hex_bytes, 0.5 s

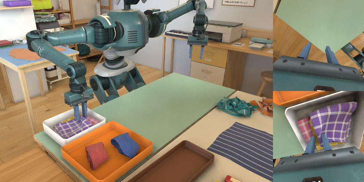R -242 514 848, -2 100 -1, -70 -2 -72, 24. L 346 396 1318, -1 100 0, -97 -1 24, 49. Base. Camera 565, 0 42 91, 100 1 0

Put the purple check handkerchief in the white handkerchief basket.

7FD82B801840807802F278008008008008008008CE800800800
